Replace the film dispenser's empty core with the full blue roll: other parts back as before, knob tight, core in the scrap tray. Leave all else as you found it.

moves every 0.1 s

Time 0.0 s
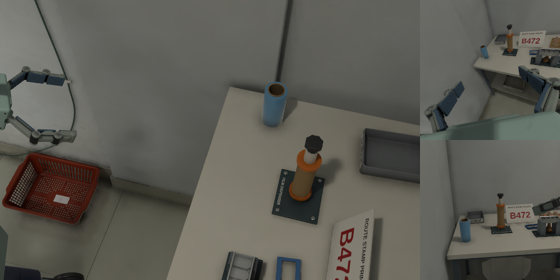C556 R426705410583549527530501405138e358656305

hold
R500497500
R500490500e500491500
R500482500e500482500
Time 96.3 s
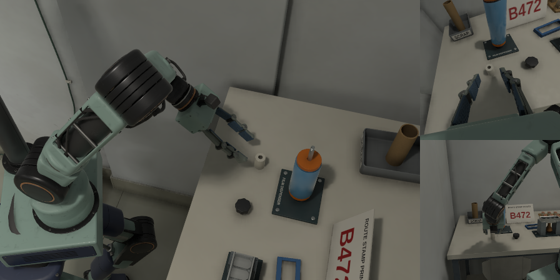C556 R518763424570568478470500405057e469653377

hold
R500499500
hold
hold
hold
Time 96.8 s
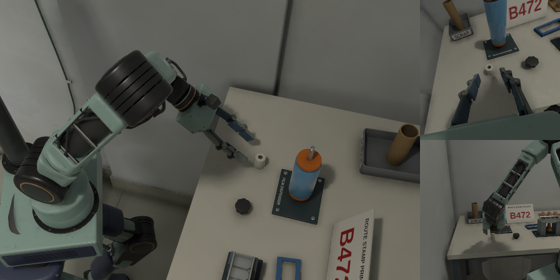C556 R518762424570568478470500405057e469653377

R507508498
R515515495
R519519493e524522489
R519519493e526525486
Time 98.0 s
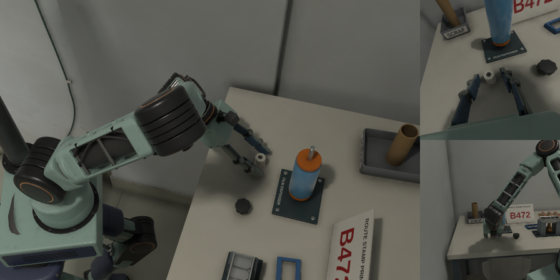C556 R528773421570568478470500405056e482666371

R500500500500500500460
R500500500500500500460
R500500500500500500465
hold
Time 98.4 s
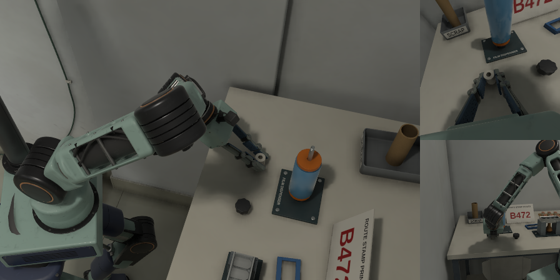C556 R528773421570568478470500405025e482666371

hold
hold
hold
hold
R501486499
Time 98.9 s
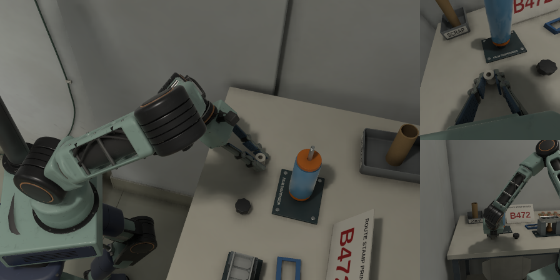C556 R528773421570568478470500405025e482666371

R502472498
R504462495
R507458493
R510454490
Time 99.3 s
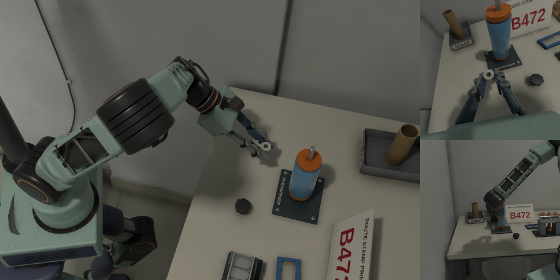C556 R531755418570569478470500404025e470656366

R512454488500501500500
R513454487
R514454487e470488484
R514455486500501499500e477493484
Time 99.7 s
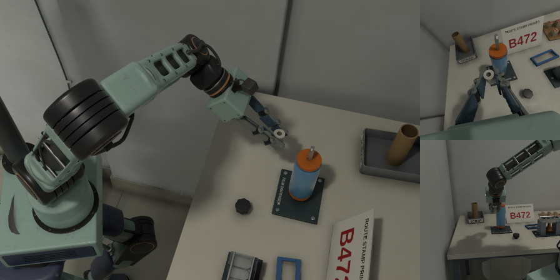C556 R536735413569569478470500405025e454648358

R515456486e481497484
R516456484e485500485
R518458482499501499500e490502485
R523465478
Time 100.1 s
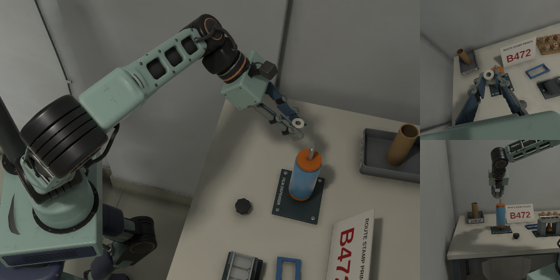C556 R544716406569569477469500405025e448648351

R525475475500502499500
R519493481
R511510490
R505511496
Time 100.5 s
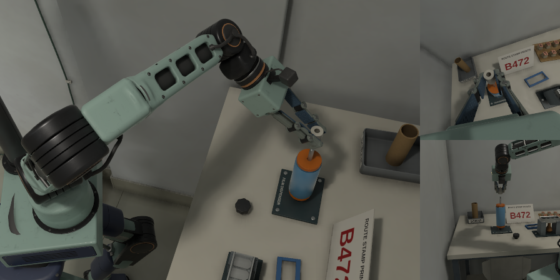C556 R551714398569568476467500406025e448649348

hold
hold
hold
hold
R499504501
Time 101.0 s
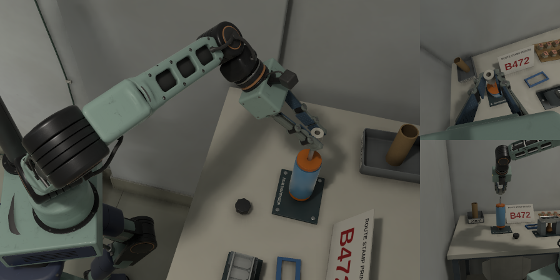C556 R551715398569568476467500406025e448649348

R499508502
R499510501e505502499
R500511500
R500511499
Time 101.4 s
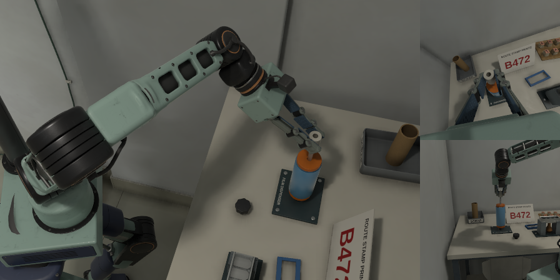C556 R551719399569568476467500406025e450650348

R499511500
hold
R500502501500500501500
R500500501
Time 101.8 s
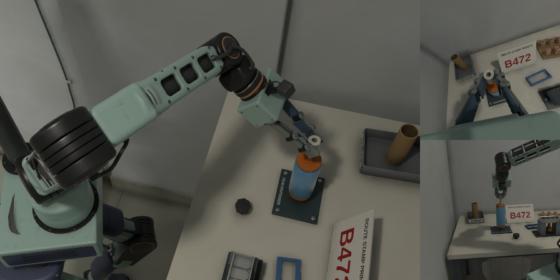C556 R551722399569568476467500406025e451650348

hold
R499502500
R499512500
R499521500
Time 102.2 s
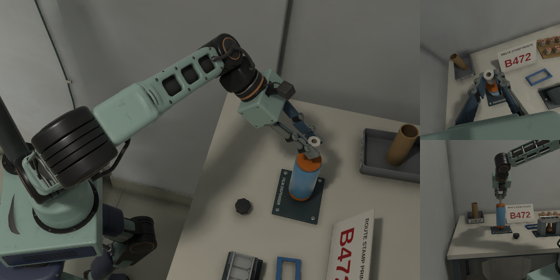C556 R551724399569568476467500406025e452650348

R499520501
R499514500
R499508500
hold
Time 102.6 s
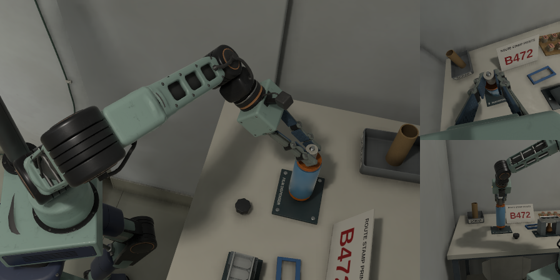C556 R551730399569568476467500406025e454651349

hold
R499502501500500500531
hold
hold
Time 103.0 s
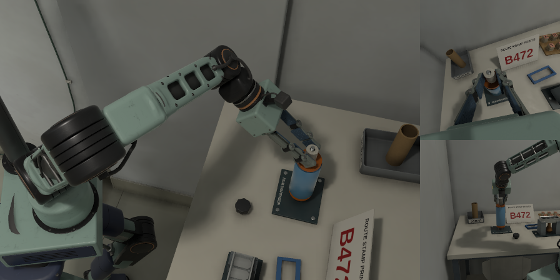C556 R551731399569568476467500406039e454651349

hold
hold
hold
R499498500
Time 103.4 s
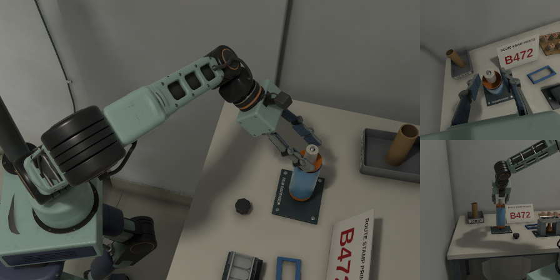C556 R551731399569568476467500406056e454651349

R491491502500500501500e493498497
R481487504500499503500
R471498501500496511500
R465515495499492520500e497510477
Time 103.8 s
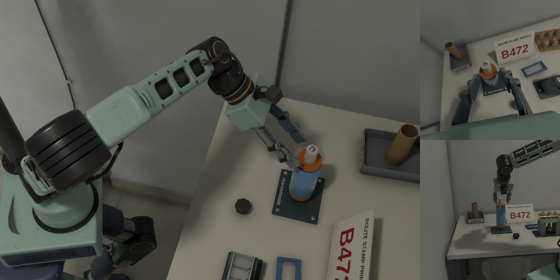C556 R541729399562575478471496404056e449650346

R468529490500490526500e508521470
R470538487501488528500e515528469
R471541487503487528500e517532469
R471541486504487528500e518535470
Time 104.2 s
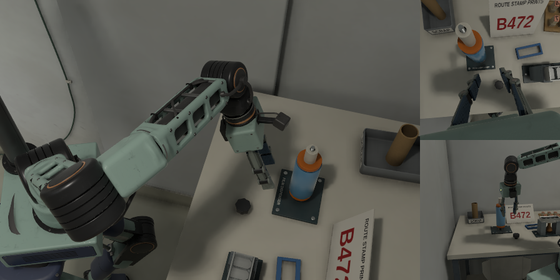C556 R528744394530595489492491401056e454661333

R472539486506487527500e518537472
R474538488507487524500e517537475
R482532492505491516500e513528484
R489525496503495509500e509519491
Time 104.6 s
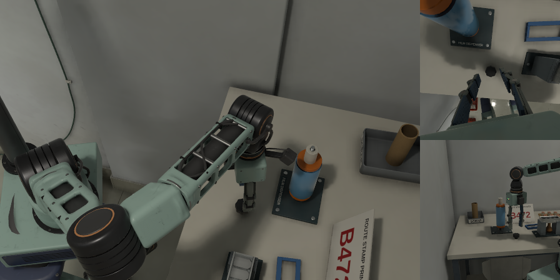C556 R518760389502600500510500400056e461676323

R496513499
R499505499500499501500
hold
hold
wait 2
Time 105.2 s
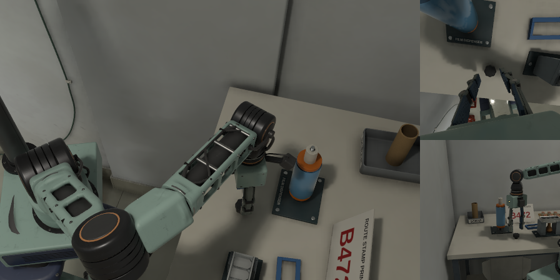C556 R518762389500600500511500401056e462678322

hold
R501499500
hold
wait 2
R499513499
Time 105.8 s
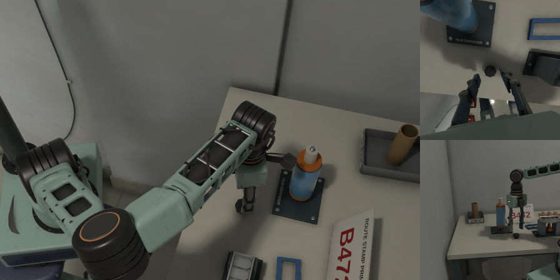C556 R518762389500600500511500401056e462678322

R498525499
R499526499
R500520500
R499512500
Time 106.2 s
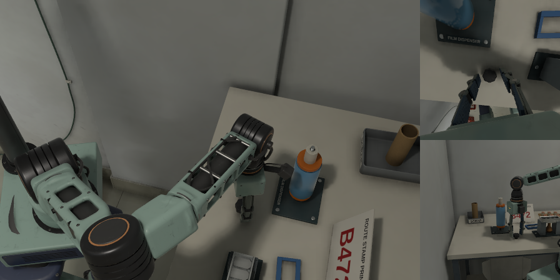C556 R518772389500600500511500401056e464682321

hold
hold
hold
R500500500500500500460
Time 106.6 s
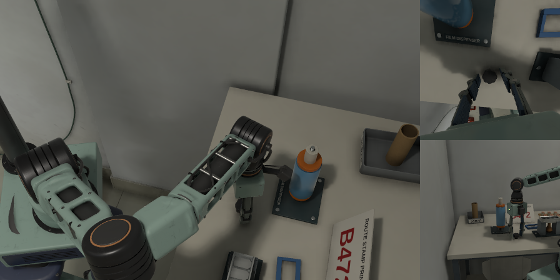C556 R517773389500600500511500401056e464682321

R500500500500500500460
R500500500500500500460
R500500500500500500460
R500500500500500500490
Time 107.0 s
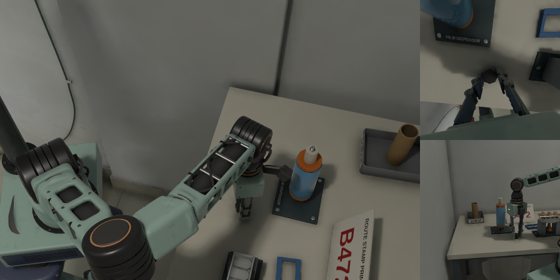C556 R517773389500600500511500401036e464682321

R500500500500500500490
R500500500500500500490
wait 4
R501486500
R502472500
